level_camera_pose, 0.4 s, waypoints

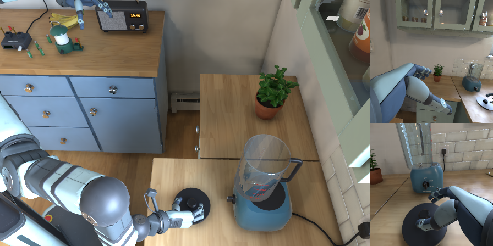R 14 878 326, 29 61 74, 93 -1 -36, 55, tips 12 6 105, 20 73 105, 5 73 105, -9 34 56. L -295 552 824, 46 52 -71, -88 22 -41, 81, tips 13 10 103, 18 -89 104, 3 -89 105, -11 -90 102. Camera 951, 0 81 59, 100 0 0
R504720331529561574593499464055t500500500i500500500m500500500r500500500 L426638456546552429412522459081t500500500i500500500m500500500r500500500

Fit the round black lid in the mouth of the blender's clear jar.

R504721332529561574593499464047t500504500i500496500m500495500r500500499
